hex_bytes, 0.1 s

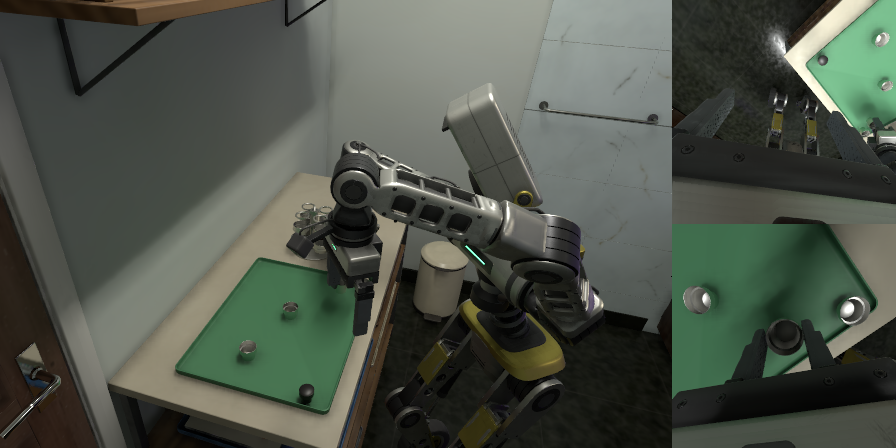R 48 766 972, -20 96 19, 68 0 73, 41. L 38 467 540, 0 100 0, -33 0 95, 110. Base. Camera 869, 2 52 86, 100 -5 0

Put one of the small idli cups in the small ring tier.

9138367B081B7FC7A9B88800800800800800800000800800800
